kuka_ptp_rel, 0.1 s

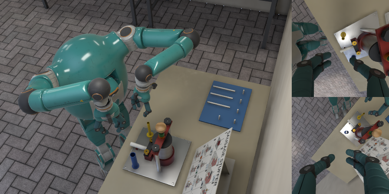R joints 134 54 -87 69 122 -108 -28, 489 -153 450, -1 0 -100, 26 96 0, 27, tips 0 -22 145, 12 22 147, -12 21 147. L joints 105 57 -68 120 -71 84 87, 352 59 247, -5 -15 -99, 100 1 -5, 45, tips 0 31 146, 12 -31 147, -12 -31 147. Torso joints 466. Base. Camera 1176 -390 1463, -55 32 -77, 60 79 -10

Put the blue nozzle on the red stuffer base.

END
